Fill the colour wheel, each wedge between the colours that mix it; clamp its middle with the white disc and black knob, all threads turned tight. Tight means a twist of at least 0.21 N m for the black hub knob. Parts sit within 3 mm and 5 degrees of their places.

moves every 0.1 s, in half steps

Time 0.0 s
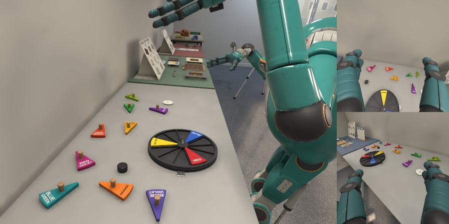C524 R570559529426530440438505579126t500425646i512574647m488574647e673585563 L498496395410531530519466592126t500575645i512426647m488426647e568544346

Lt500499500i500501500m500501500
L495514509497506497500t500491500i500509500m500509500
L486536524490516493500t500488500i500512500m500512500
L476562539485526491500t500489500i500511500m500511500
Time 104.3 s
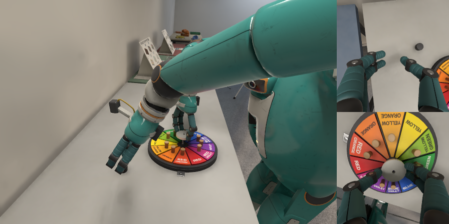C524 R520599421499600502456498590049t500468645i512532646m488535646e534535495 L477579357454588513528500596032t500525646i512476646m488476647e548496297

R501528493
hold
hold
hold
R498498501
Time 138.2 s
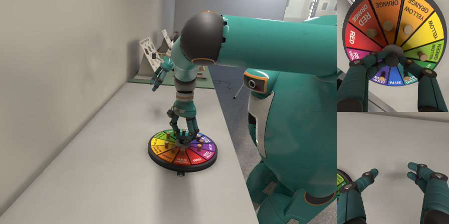C524 R489579497453588496490500600063t500459645i512540646m488540646e574518547 L519602423503600499428503570024t500521645i512480646m488480647e519510356

L502500499503618501500
L502500499502618499500
L502500499502620499500
L502500499502618499500e499494503
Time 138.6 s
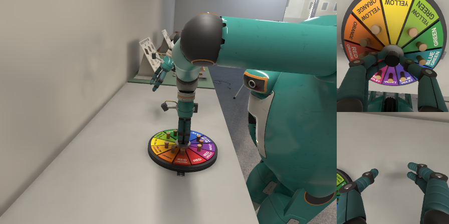C524 R489579497453588496490500600063t500459645i512540646m488540646e574518547 L519602423501600497519502598024t500521645i512480646m488480647e519511357

L499500498502618499500
L499500498502618499500
L501498497502618499500
L499500498502618499500
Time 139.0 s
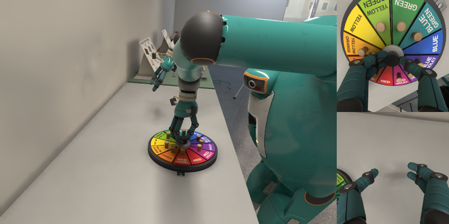C524 R489579497453588496490500600063t500459645i512540646m488540646e574518547 L520602423499600498582502557024t500521645i512480646m488480647e519510357

L499500498502618499500e500494496
L499500498502618499500
L499500498502618499500
L499500498502618499500
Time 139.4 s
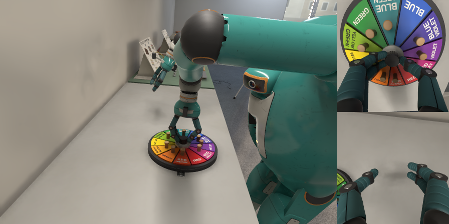C524 R489579497453588496490500600063t500459645i512540646m488540646e574518547 L520602423497600500596502473024t500521645i512480646m488480646e519510356

L499500498502618499500e501494493
L497500499501618497500
L497500499501614497500
L499500498502592499500
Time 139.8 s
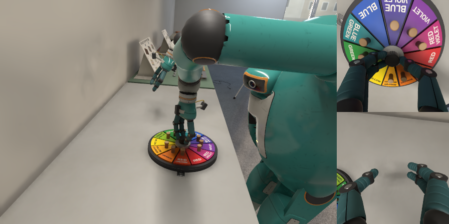C524 R489579497453588496490500600063t500459645i512540646m488540646e574518547 L519602422499600502534502406024t500521645i512480646m488480646e519510354

L499500498502566499500
L500500500500536500500
L500498500500512500500
hold
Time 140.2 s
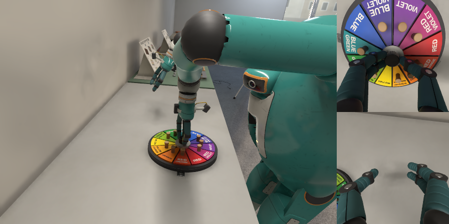C524 R489579497453588496490500600063t500459645i512540646m488540646e574518547 L519602422499600503512503401024t500521645i512480646m488480646e519510353

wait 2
L500500500
L500500500500498500500t500494498i500504499m500504499
L500500500500492500500t500499500i500500501m500500501
L500500500500476500500t500502500i500498500m500498500e500492504
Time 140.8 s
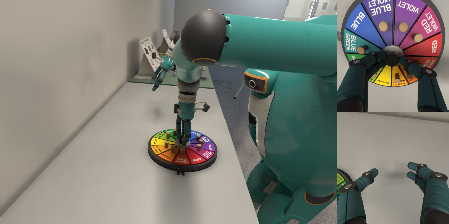C524 R489579497453588496490500600063t500459645i512540646m488540646e574518547 L519602422499600503517503401026t500522646i512479647m488479647e519510353

L500500500498454501500t500503500i500497500m500497500
L501500502498430501500
L501500502498408501500
L503500501498396501500t500501500
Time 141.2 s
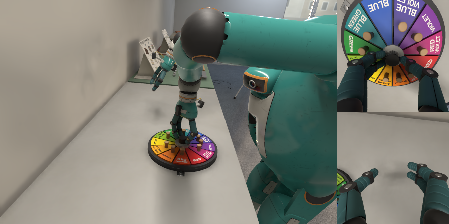C524 R489579497453588496490500600063t500459645i512540646m488540646e574518547 L519602422498600502560503420031t500524645i512477647m488477647e519509355

L500500500498390501500
L500500500498390501500
L501500502498392501500e501498506
L501500502500390500500
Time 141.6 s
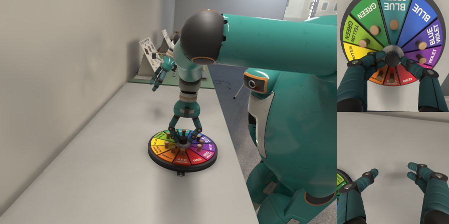C524 R489579497453588496490500600063t500459645i512540646m488540646e574518547 L519602423498600499600502498031t500525645i512476647m488476647e519510356

L499500503500390500500
L498502501498392501500
L498500501498390501500e499498507
L498498501498390501500
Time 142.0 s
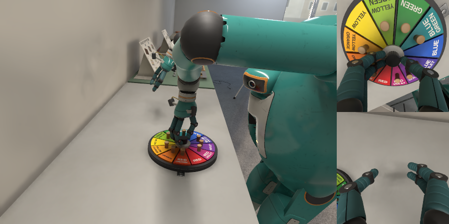C524 R489579497453588496490500600063t500459645i512540646m488540646e574518547 L519602423499600498569502572031t500525645i512476647m488476647e519510357

L498498501498390501500
L500500500498390501500
L500500500498392501500
L498500501498392501500
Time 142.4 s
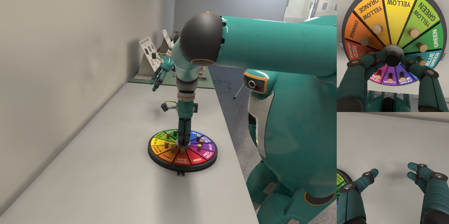C524 R489579497453588496490500600063t500459645i512540646m488540646e574518547 L519602423501600498495502600031t500525645i512476647m488476647e519511357

L498500501498390501500e502496499
L499500498498390501500
L499500498498392501500
L499502498498390501500
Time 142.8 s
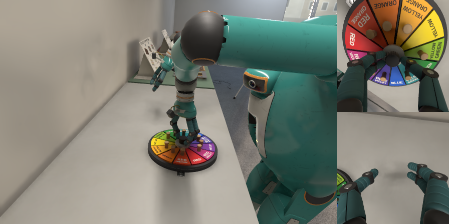C524 R489579497453588496490500600063t500459645i512540646m488540646e574518547 L519602423503600499424503565031t500525645i512476647m488476647e519510356

L497500499498390501500
L500498500498402501500
L502500499500418500500e499492498
L500500500500444500500
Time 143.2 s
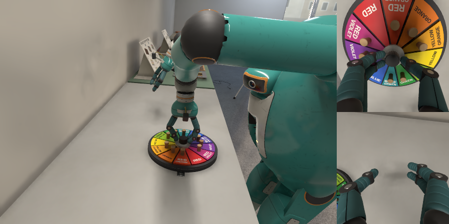C524 R489579497453588496490500600063t500459645i512540646m488540646e574518547 L519602423503600501400503508031t500525645i512476647m488476647e519510355

hold
L499500498500494500500
hold
hold
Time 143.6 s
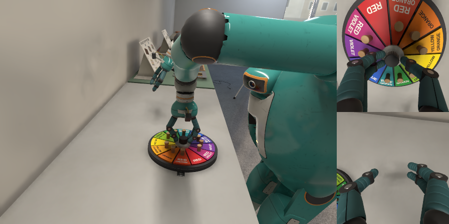C524 R489579497453588496490500600063t500459645i512540646m488540646e574518547 L519602422503600501400503497031t500525645i512476647m488476647e519509355

Lt500495500i500505500m500506500
hold
Lt500495500i500505500
Lt500501500i500502500m500500499
Lt500491497i500506498m500508497
Lt500482493i500512496m500515495
